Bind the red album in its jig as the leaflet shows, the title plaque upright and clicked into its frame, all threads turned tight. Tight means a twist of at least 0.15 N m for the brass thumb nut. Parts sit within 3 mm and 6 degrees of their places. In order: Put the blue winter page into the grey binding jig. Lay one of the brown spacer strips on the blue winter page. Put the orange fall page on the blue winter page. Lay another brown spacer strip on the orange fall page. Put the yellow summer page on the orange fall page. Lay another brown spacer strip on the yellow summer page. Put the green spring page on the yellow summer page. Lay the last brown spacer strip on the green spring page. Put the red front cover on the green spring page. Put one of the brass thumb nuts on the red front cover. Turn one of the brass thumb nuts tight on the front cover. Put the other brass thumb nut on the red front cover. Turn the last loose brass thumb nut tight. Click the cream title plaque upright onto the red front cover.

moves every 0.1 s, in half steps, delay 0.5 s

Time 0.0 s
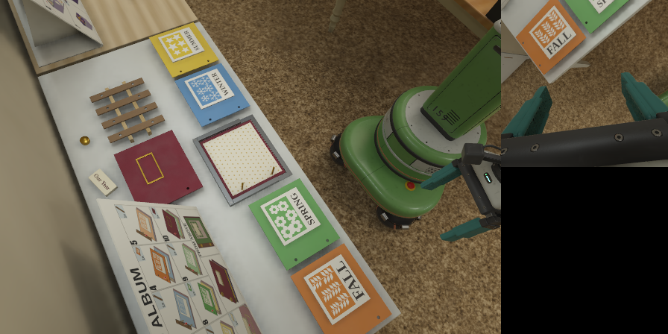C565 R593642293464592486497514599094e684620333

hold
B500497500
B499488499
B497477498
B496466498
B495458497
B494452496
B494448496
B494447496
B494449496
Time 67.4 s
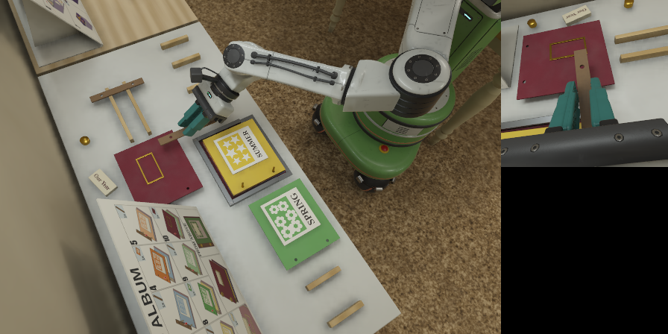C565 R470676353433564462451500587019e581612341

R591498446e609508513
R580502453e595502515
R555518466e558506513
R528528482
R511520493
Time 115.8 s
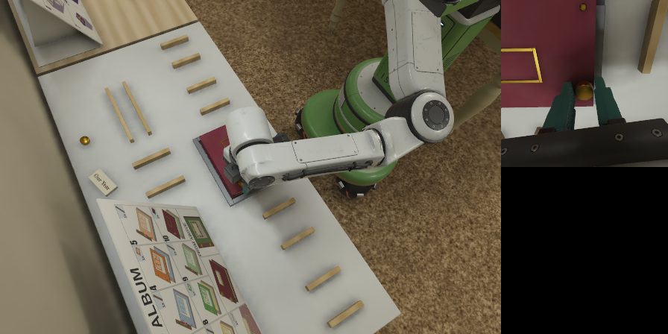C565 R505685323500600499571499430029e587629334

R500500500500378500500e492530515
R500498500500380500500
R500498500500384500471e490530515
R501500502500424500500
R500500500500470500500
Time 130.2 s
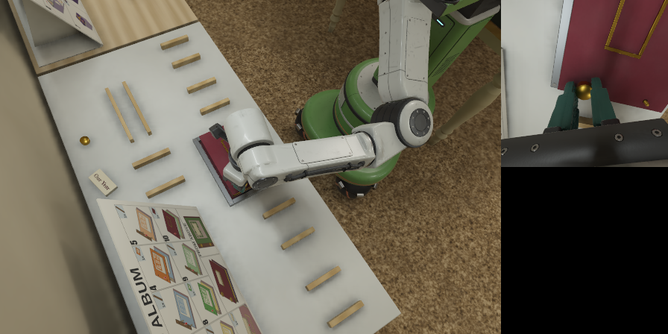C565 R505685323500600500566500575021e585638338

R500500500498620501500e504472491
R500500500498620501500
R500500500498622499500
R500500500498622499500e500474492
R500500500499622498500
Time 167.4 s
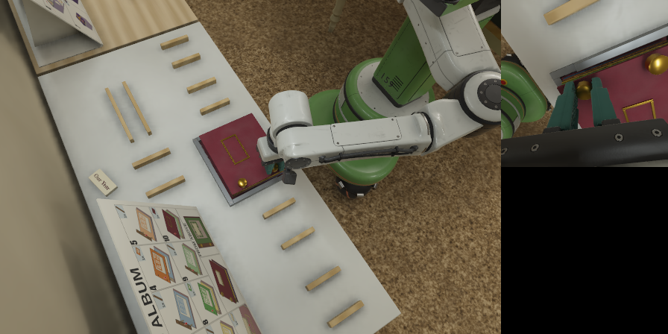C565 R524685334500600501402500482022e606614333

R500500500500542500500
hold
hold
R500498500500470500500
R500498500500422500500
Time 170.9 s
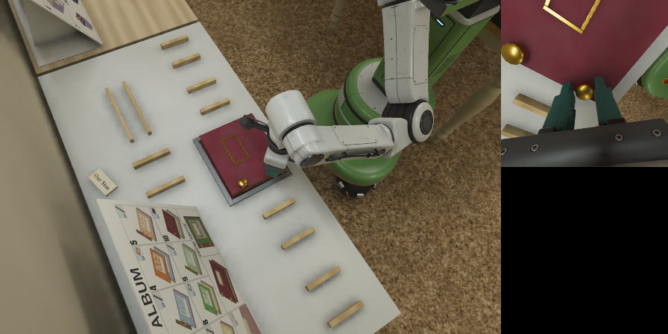C565 R524685334500600501532499595029e599656352

hold
hold
R500500500500502500500
R500500500498532501500e518462474
R498500501498580501500e537404440
R500500500500610500500e534396441
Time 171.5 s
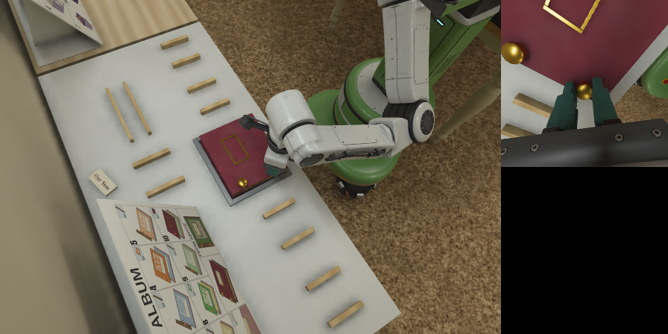C565 R524685334500600501532499595022e600655352

R502500499500620500500
R502500499500622500500e510450476
R502500499499622498500
R500500500498622501500e505456482
R500500500500622500500
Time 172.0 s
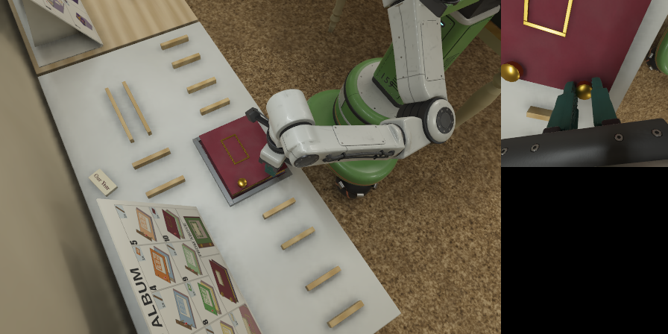C565 R524685334500600500565500576022e603646346

R500500500500622500500
R500500500498620501500e501464487
R500500500498620501500
R500500500500622500500
R502500499500620500500
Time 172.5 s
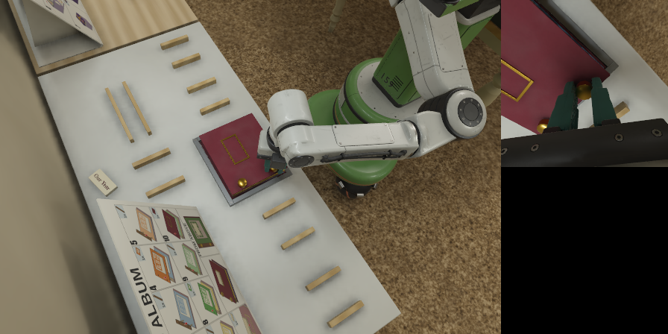C565 R524685334500600500597500475022e607631338

R500500500498618501500
R500500500498618501500
R500500500500618500500
R502500499500620500500
R502500499500622500500e500474494
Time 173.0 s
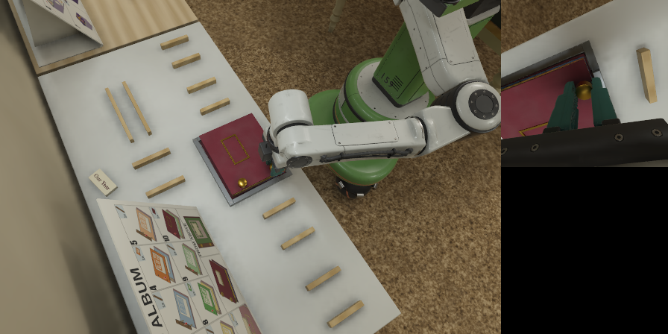C565 R524685334500600500520500402022e607623335

R500500500500622500500
R500500500498620501500e498476494
R500500500499620502500
R500500500501618502500
R500500500500618500500e502508501
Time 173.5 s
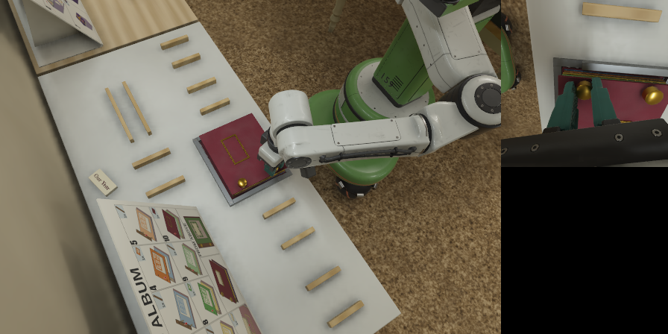C565 R524685334500600500422500438022e606617334

R500500500500620500500
R500500500500598500510
R500500500500552500507
hold
hold
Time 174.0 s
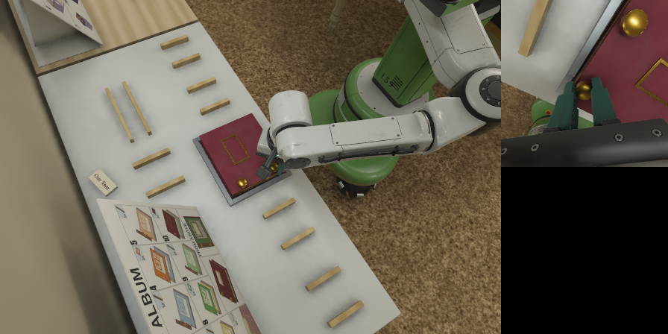C565 R524685334500600501409500542022e605611332

hold
hold
R500500500500478500500
R501500502500430500500e505510503
R501498502500394500500
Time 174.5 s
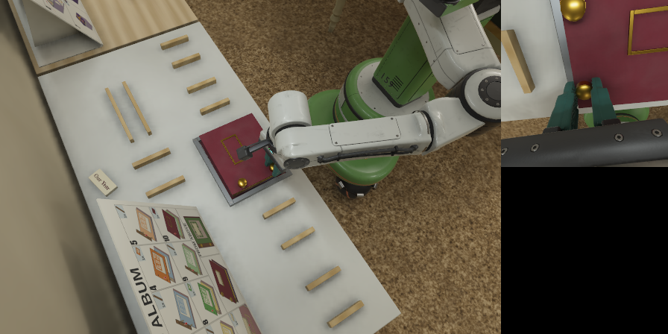C565 R524685334500600501446500584025e605611332

R500498500500380500500
R500500500500378500500e506524507
R500500500500378500500
R500500500500380500500
R500500500500380500500e502526508
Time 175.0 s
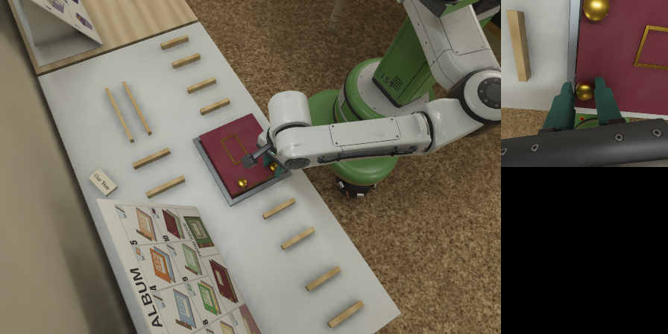C565 R524685334500600501421500561029e605612332

R500500500499378498500
R500498500500378500500
R500500500500380500500e501530510
R501500502502380499500
R500500500502378499500
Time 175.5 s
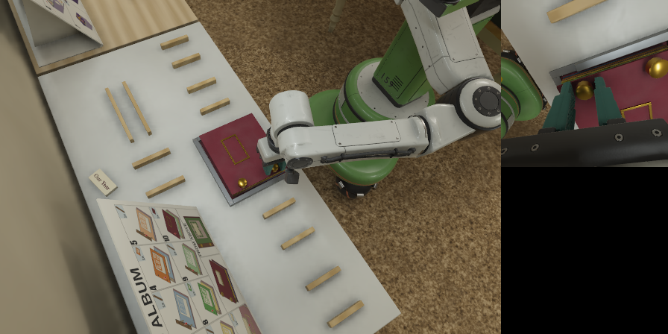C565 R524685334499600500410499456029e607620335

R500500500500378500500
R500498500499378498500e493534512
R500500500499380498500
R500500500500380500500
R501500502500378500500e491540519
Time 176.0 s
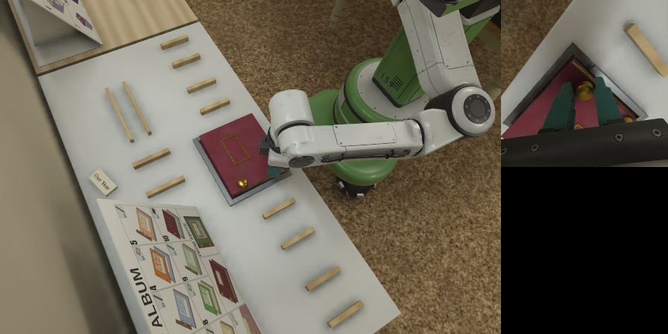C565 R524685334499600500500500400029e607628337

R500500500500378500500
R500500500500380500500
R501500502500380500500e485542523
R498498501500380500500
R498498501500378500500e480542526
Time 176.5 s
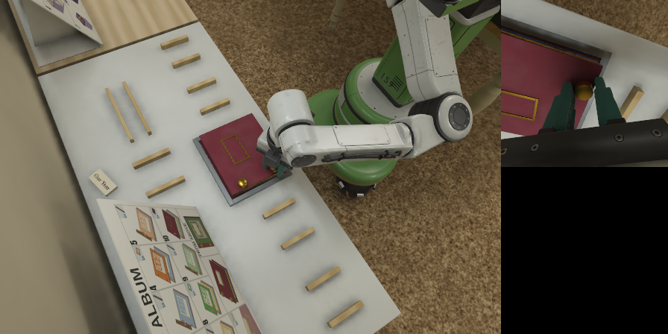C565 R524685334500600499590500457029e606638342

R501500502500378500500
R502500499500402500471e486526518
R500500500500450500500
R500500500500486500500
hold
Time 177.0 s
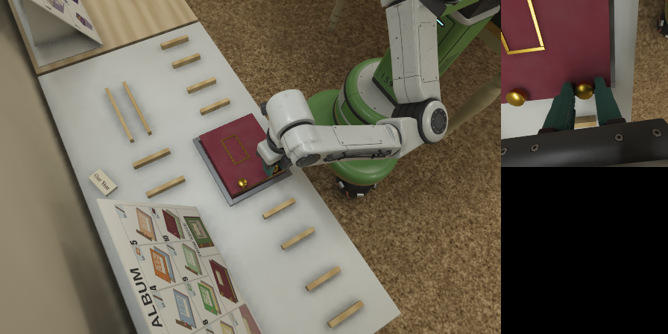C565 R524685334500600500578500562029e602650348

R500500500500500500500
hold
R500498500
hold
R500498500500522500500e513470480
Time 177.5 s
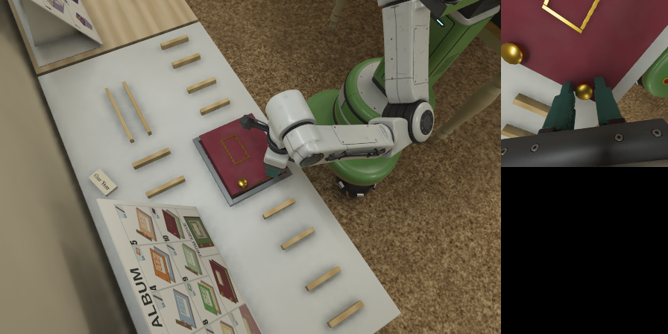C565 R524685334500600500532500595026e600656352

R498498501500566500500e534410443
R500498500500600500500e540372427
R502498499500614500500e524394446
R502498501500616500500
R501498502500616500500e505456482
R500498500500616500500
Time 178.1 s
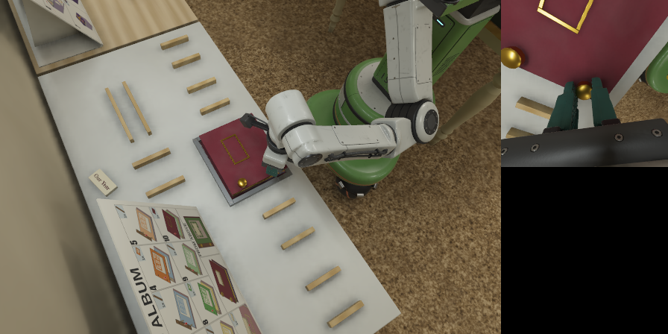C565 R524685334500600500544500590022e601654350

R500498500500616500500
R500498500500614500500e503464487
R500498500500614500500
R500498500500614500500
R500498500499612502500
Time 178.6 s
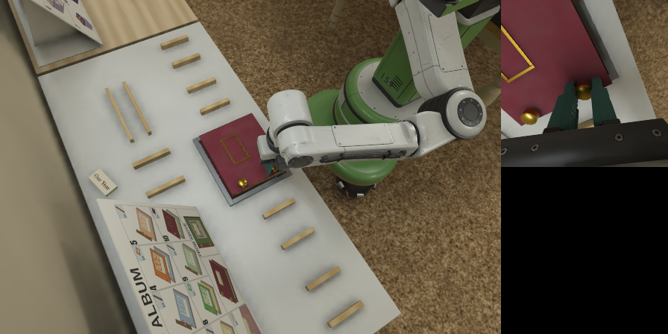C565 R524685334500600500600500508022e606631338

R500498500499612502500
R500498500500614500500
R500498500500614500500
R500498500500614500500
R502498499500616500500e498470492
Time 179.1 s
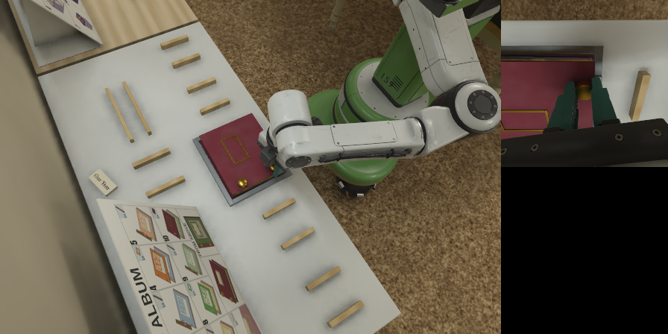C565 R524685334500600500556500417022e607623335

R500498500498616501500
R500498500498616501500
R500498500500616500500e496478495
R500498500500616500500
R501498502501616502500e501504502
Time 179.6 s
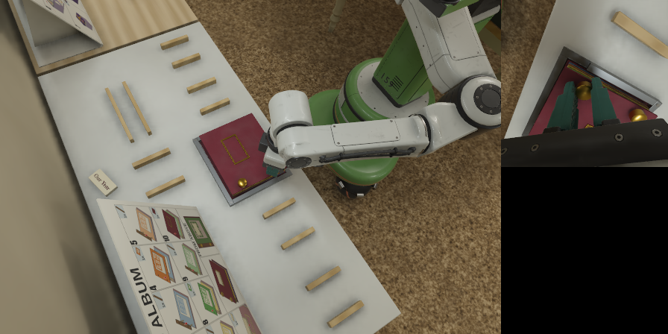C565 R524685334499600500456500410022e607618334

R501500502501616502500
R500500500500616500500
R500500500500600500500
R500500500500558500500
hold
